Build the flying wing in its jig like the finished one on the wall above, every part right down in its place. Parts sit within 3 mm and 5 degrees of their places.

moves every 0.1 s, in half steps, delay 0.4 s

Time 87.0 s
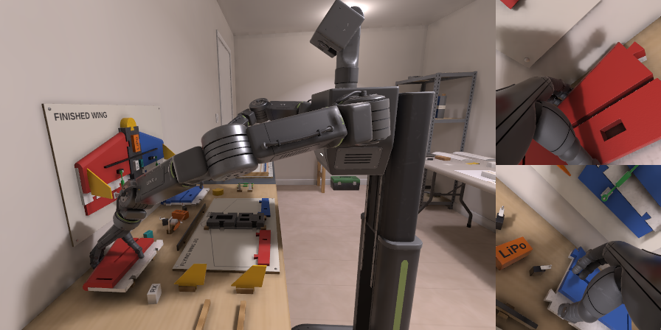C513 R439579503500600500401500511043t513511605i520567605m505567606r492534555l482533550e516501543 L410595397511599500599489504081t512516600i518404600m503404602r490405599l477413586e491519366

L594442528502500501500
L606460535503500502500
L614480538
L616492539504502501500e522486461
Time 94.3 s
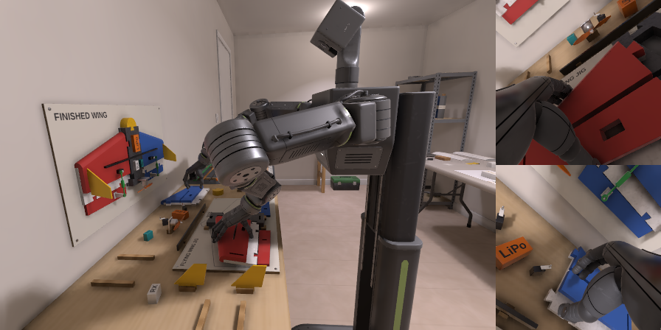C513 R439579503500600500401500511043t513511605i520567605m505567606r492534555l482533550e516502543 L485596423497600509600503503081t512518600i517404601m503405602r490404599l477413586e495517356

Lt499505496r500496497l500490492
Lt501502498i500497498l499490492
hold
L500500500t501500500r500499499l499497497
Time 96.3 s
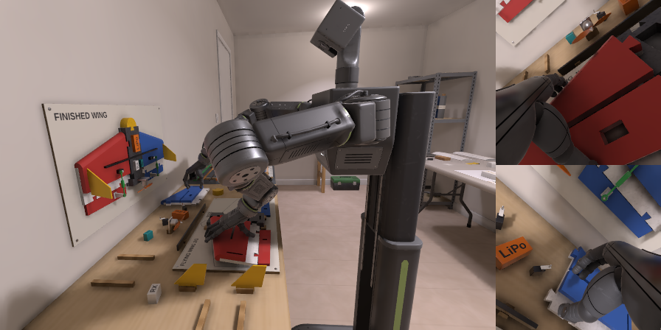C513 R439579503500600500401500511043t513511605i520567605m505567606r492534555l482533550e516502543 L483598423497600509600503503081t513531588i517391590m503390591r489389589l475397572e494518356

hold
hold
Lt501499501
hold
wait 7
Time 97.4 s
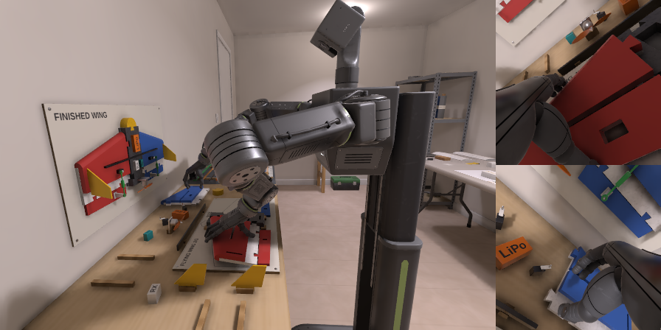C513 R439579503500600500401500511043t513511605i520567605m505567606r492534555l482533550e516502543 L483598423497600509600503503081t513531590i517391590m503390591r489389589l474396572e494518356

hold
Lt499500500
hold
Lt499500499
hold
hold
hold
Lt501500500
Lt501500501
hold
Lt500500501
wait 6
L501502498
L501504498t499500500
L503508500
L503510500
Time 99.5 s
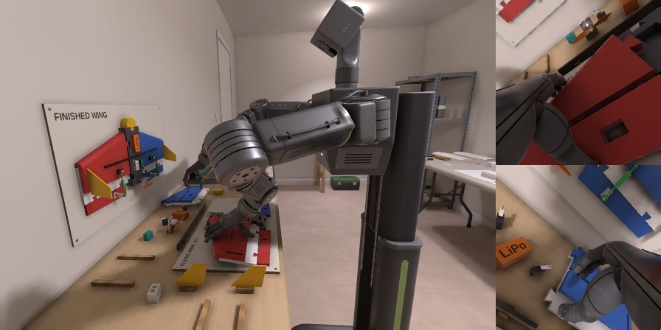C513 R439579503500600500401500511043t513511605i520567605m505567606r492534555l482533550e516502543 L483598423497600509600503503081t513531590i517391590m503390591r489389589l474396571e494518356

L503510500
L501498498t499499500
hold
hold
Lt500499500
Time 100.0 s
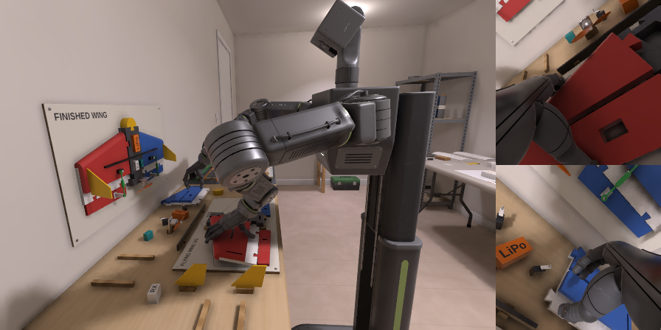C513 R439579503500600500401500511043t513511605i520567605m505567606r492534555l482533550e516502543 L483599423497600509600503503081t513531590i517391590m503390591r489389589l474396571e494518356

hold
Lt501500500
hold
L502500501
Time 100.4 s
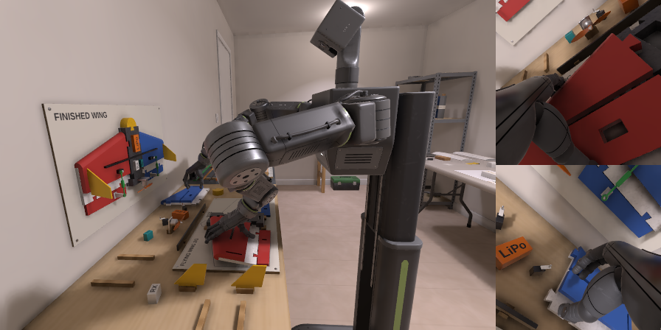C513 R439579503500600500401500511043t513511605i520567605m505567606r492534555l482533550e516502543 L483599423497600509600503503081t512531589i517390590m503390591r489389589l474396571e494518356

L500504500
L501506498
L501508498
L503506500
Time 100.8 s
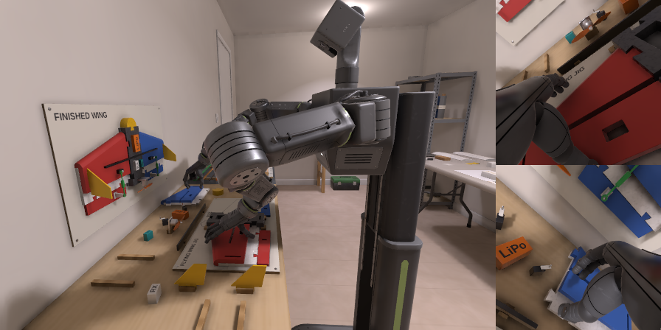C513 R439579503500600500401500511043t513511605i520567605m505567606r492534555l482533550e516502543 L483599423497600509600503503081t513530589i517390590m503390591r489389589l474396571e494518356

L503504500
hold
hold
Lt500501500
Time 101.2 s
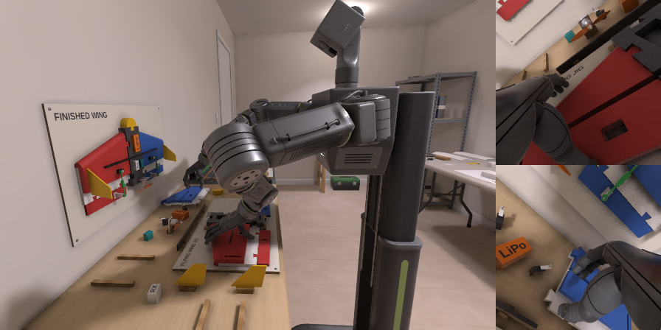C513 R439579503500600500401500511043t513511605i520567605m505567606r492534555l482533550e516502543 L483600423497600509600503503081t513530589i517390590m503390591r489389589l474396571e495519356

hold
Rt500498500i500504500m500501500
Rt500486500i500517498m500510499r499500508l501499503 Lt499500500
Rt498471495i499530492m499524496r498510528l500501518
Rt500464488i498536486m498532492r495543541l496523537 Lt498499500
Rt499471486i498526487m498530489r497567528l492558529
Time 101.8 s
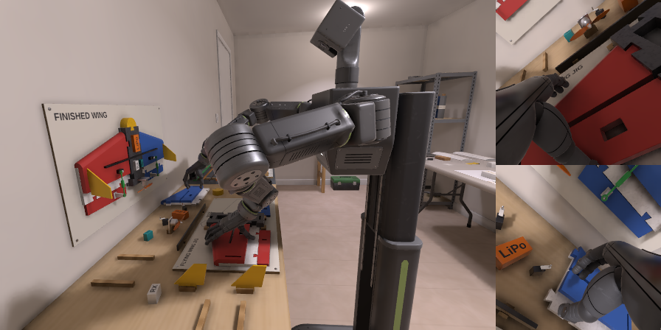C513 R439579503500600500401500511043t513511605i520567605m505567606r492534555l482533550e516502543 L483600423497600509600503503081t513531589i517390590m503390591r489389589l474396571e495519356

Rt500483488i499516490r499567506l492571503
Rt501493493m500512492l492552485 Lt501500500
Rt501497496l499523483
Rm500504497r501506496 Lt502500501
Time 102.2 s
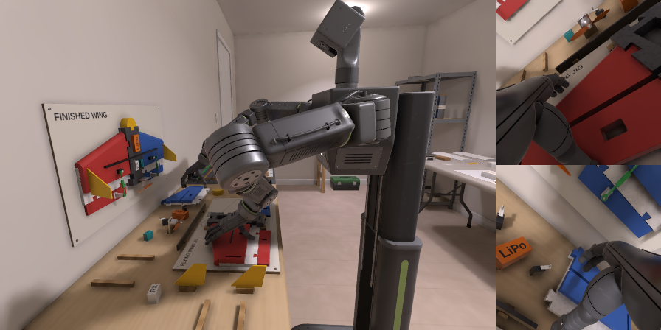C513 R439579503500600500401500511081t512486602i519594599m505588603r490543583l482534568e516502543 L483600423497600509600503503081t512531589i517390590m503390591r489389589l474396571e495519356

R497502508l502502497 L501488498
R489506522500502497500 L501472498
R475516544499504494500l500501499 L495454504500506500500
R461524566499508494500 L487444508500514500500t500500499e498450489
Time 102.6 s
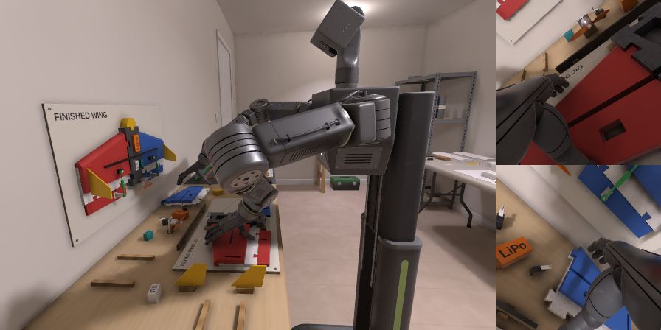C513 R439579503500600500401500511081t513469590i518610590m504609592r489608590l472603573e516502543 L483600423497600509600503503081t512531589i517390590m503390591r489389589l474396571e495519356

R446532585499508492500 L475448514498522499500
R438536596499510492500 L468460516497528500500
R438536596499510492500 L461474518497534500500
R444532588499508494500 L460482520498536499500
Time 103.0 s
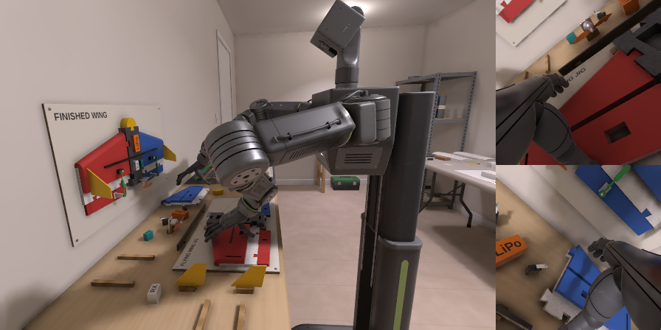C513 R437580506502600500401502512081t513469589i518610589m504611591r490611588l474605570e515502543 L483597423497600509600503503081t513531590i517390590m503390591r489389589l474396571e495517355

R457526570499508494500 L457488520498540499500
R472518551 L453488522497542500500e502488494
R484510531 L449488524497546500500
R494504515 L448488526497546500500
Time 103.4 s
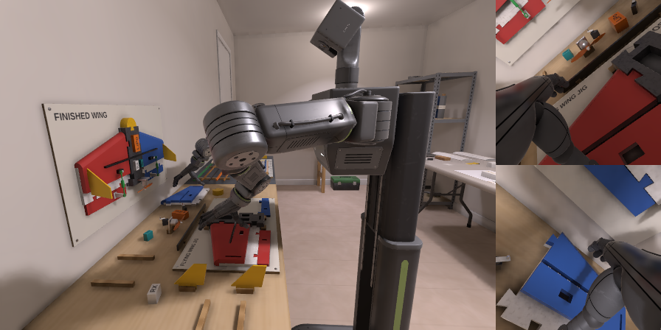C513 R428586520508600499402508517081t513469589i518610589m504611591r490611588l474606569e512508539 L478590426498600508599503488081t513531589i517390590m503390591r489389589l474396571e494509354

L448488526499548502500e495484514
L448488526499548502500e492480521
L446488525499548502500e490482527
L446486525499548502500e487474538
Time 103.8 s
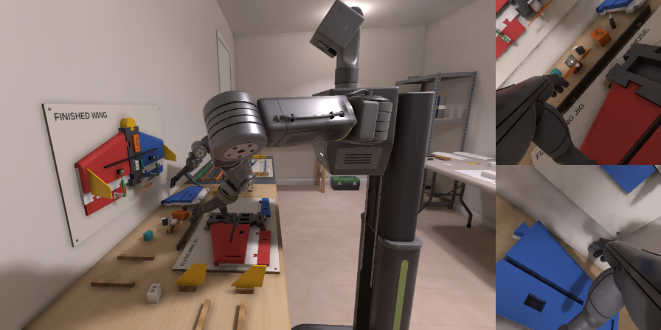C513 R421590531510599498403511520081t513469589i518610589m504611591r490611588l474606569e509515534 L470588430501600506594501465081t513531589i517390590m503390591r489389589l474396571e495506354

L448488526498548503500e484468551
L448488526498548503500e483454570
L454488525499544502500e483448582
L451486526499538504500e488472563
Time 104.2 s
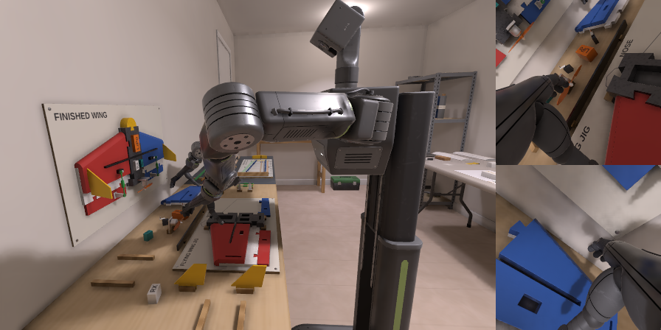C513 R421590531510599498403510520081t513469589i518610589m504611591r490611588l474606569e509515533 L461587434502600504580500440081t513531589i517390590m503390591r489389589l474396571e493502356

L455484524501534506500e491528518
L457488520499534504500e495576486
L464490515499534502500
L472494511499530502500
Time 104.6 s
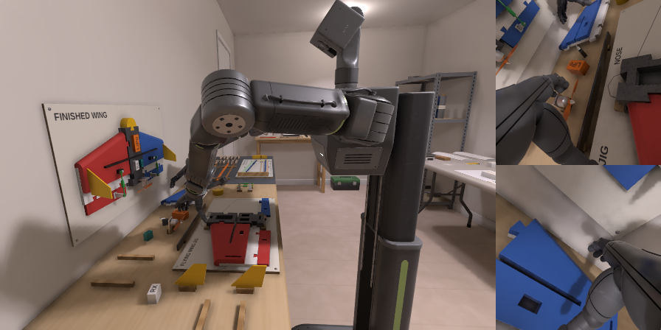C513 R421591531510599498403510520081t513469589i518610589m504611591r490611588l474606569e509515534 L453586438503600501563499423081t513531589i517390590m503390591r489389589l474396571e491495366

L480494507500522503500
L491496506500514503500
hold
hold
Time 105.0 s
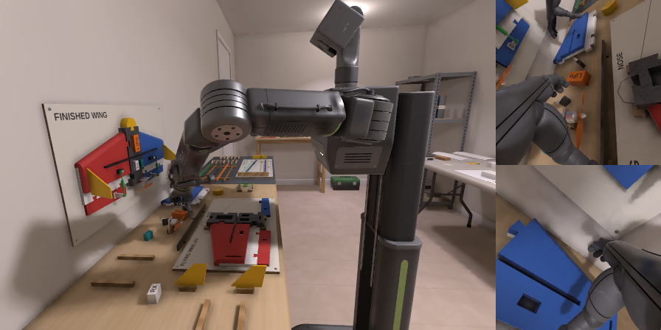C513 R421590531510599498403510520081t513469589i518610589m504611591r490611588l474606569e509515533 L444583442501600500544499410081t513531589i517390590m503390591r489389589l474396571e490502368

hold
hold
hold
hold
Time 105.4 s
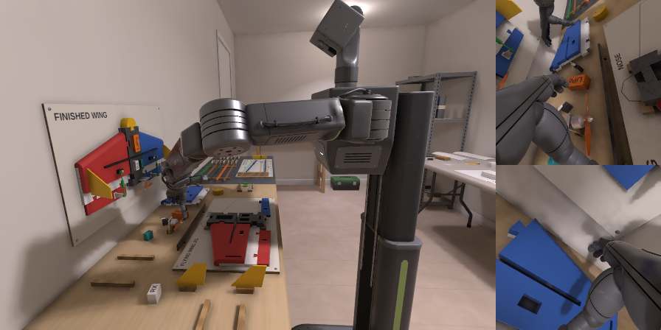C513 R421591531510599498403510520081t513469589i518610589m504611591r490611588l474606569e509515533 L441583444500600500535500406081t513531589i517390590m503390591r489389589l474396571e490508368

R505496496
hold
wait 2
R504510498
R504524498
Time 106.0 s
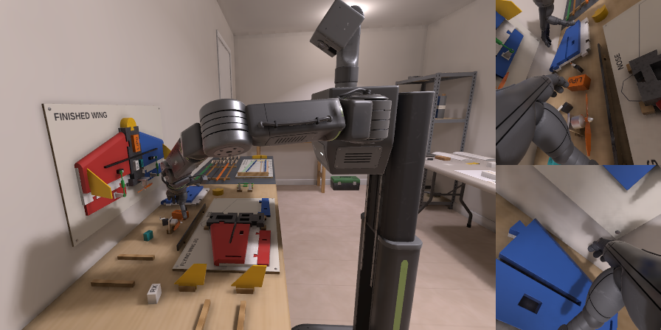C513 R421590531510599498403510520081t513469589i518610589m504611591r490611588l474606569e509515533 L441583444500600500535500406081t513531589i517390590m503390591r489389589l474396571e490508368

R504536498
R504540498
R504540498
R505534496500500500500
R505522496
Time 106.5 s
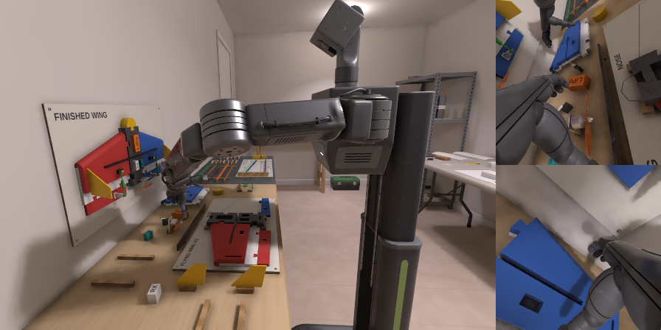C513 R421592531510599498403510520081t513469589i518610589m504611591r490611588l474606569e509516533 L442583444500600500535500406081t513531589i517390590m503390591r489389589l474396571e490508368

hold
R504502498
hold
hold
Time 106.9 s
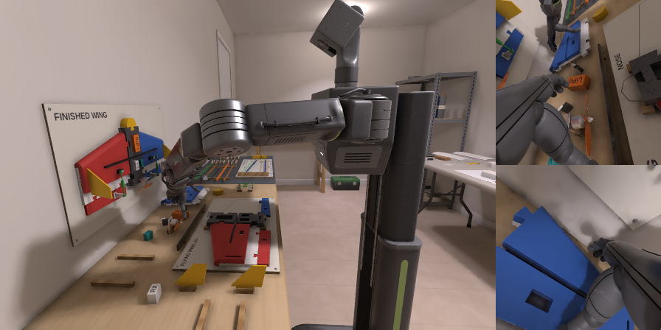C513 R421599531510599498403511520081t513469589i518610589m504611591r490611588l474606569e508521530 L441583444500600500535500406081t513531589i517390590m503390591r489389589l474396571e490508368

hold
Rt500505505i500494505m500494505r500494505l502495506
R504496498t500510509i500489509m500489509r500488509l502491510
Rt500511509i500488509m500488509r500487509l502490510
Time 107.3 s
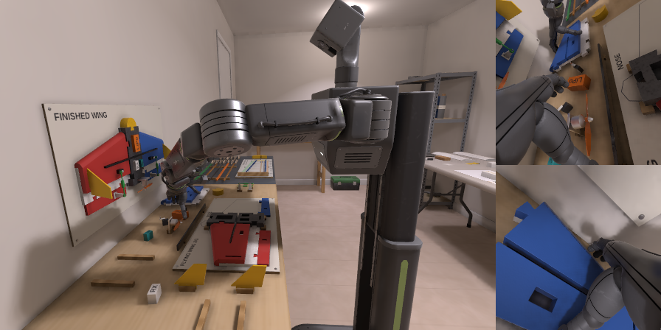C513 R421600531510599498403511520081t513469589i518610589m504611591r490611588l474606569e508522530 L442583444500600500535500406081t513531589i517390590m503390591r489389589l474396571e490508368

Rt500505505i500499500m500501499r500496503l501497503
Rt500501499m500504496
hold
R504496498t500503501i499496503m500497501r500498502l500498502
Rt500505503i500496503r500497502
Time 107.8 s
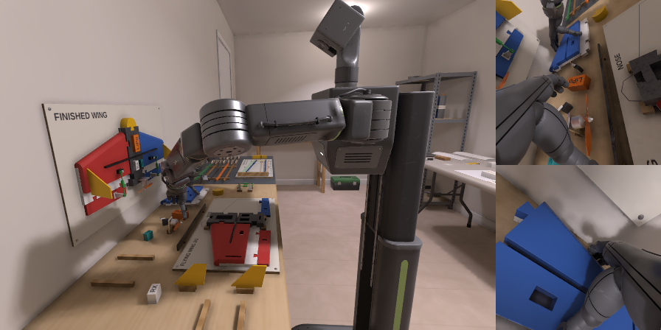C513 R421600531510599498403511520081t513474594i518604595m504602598r490601595l476598578e508522530 L442583444500600500535500406081t513531589i517390590m503390591r489389589l474396571e490508368

R504494498
R504494498t500503502
hold
R504494498m500499501r500498501
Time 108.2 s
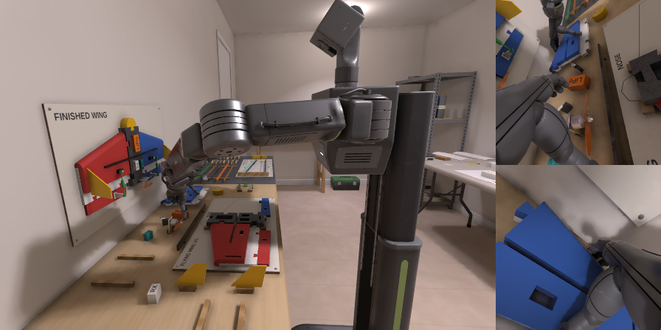C513 R421600531510599498403511520081t513474593i518604594m504605595r490602596l476598578e508522530 L441583444500600500535500406081t513531589i517390590m503390591r489389589l474396571e490508368

Rt500503501i500496502m500498501l500499501
Rt500504503i500495503m500497502r500497502l500498502
Rt499505503i500494504m500497502r500498501
Rt499506503i499493504m500497502r500497501l500498501
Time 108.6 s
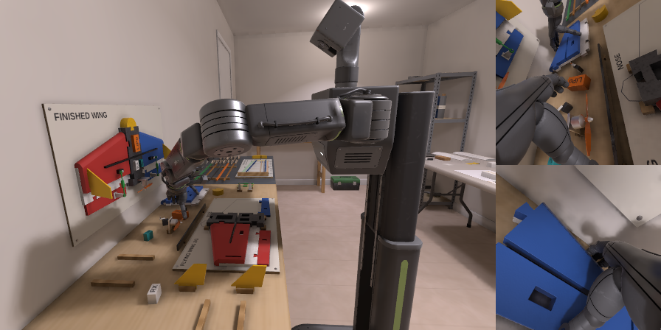C513 R421600531510599498403511520081t513476595i518603595m504602597r490599597l476596580e508522530 L441583444500600500535500406081t513531589i517390590m503390591r489389589l474396571e490508368

Rt499508504m500496502r500497501l500498501
Rt500510504i500493503m500496502l500498501
Rt500511504i500492504m500495502
R506498499499500502500t500510504l500499501
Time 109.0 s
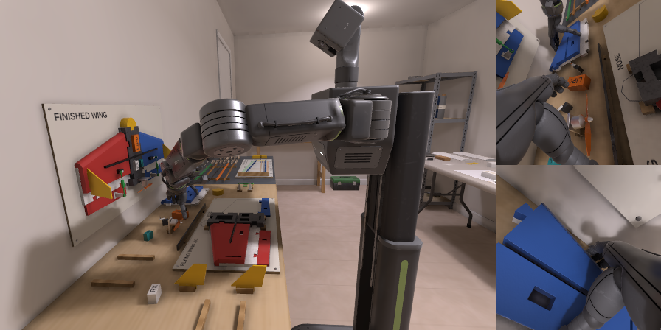C513 R421599531510599498403511520081t513478597i518602597m504600598r490598598l476594581e508521530 L441583444500600500535500406081t513531589i517390590m503390591r489389589l474396571e490508368

Rt499507503i500494503r500497501
Rt499505502i500495502m500497501
Rt499504501
Rt499503501
Ri500496502
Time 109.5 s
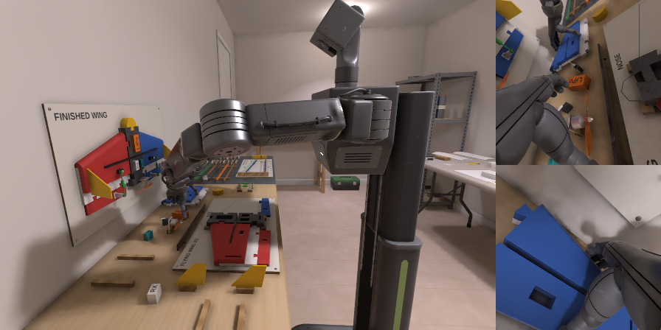C513 R421599531510599498403511520081t513480598i518600598m504599600r490597598l476592583e508521530 L442583444500600500535500406081t513531589i517390590m503390591r489389589l474396571e490508368

R503498500i500497502r500498501
hold
Rt499501500
Ri500498501
R504496498t499500500m500499501
hold
R504494498
R504492498t500502501i500496501m500497501l500498502
R504482498
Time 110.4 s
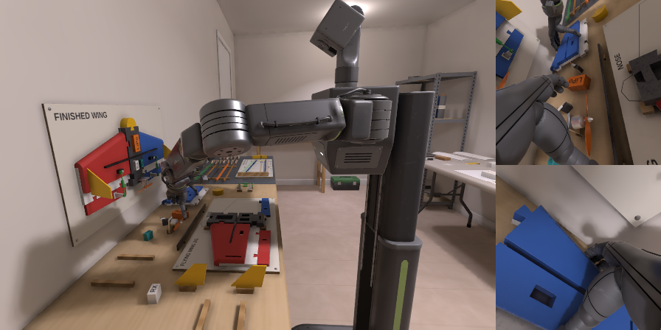C513 R421599531510599497403510520081t513482598i518599599m504597600r490595599l476591583e508522531 L442583444500600500535500406081t513531589i517390590m503390591r489389589l474396571e490508368

R504472498e499480504
R507464498i500497502m500498501r500501500
R510458493
R525454486
R544450478
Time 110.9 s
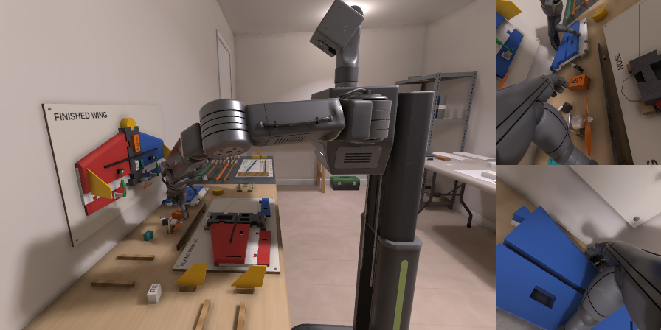C513 R421599531510599497403510520081t513481599i518598599m504596601r490594600l476590584e509521531 L441583444500600500535500406081t513531589i517390590m503390591r489389589l474396571e490508368

R565456466499498502500
R578464459e548460559
R584474455
R586482452497500500500
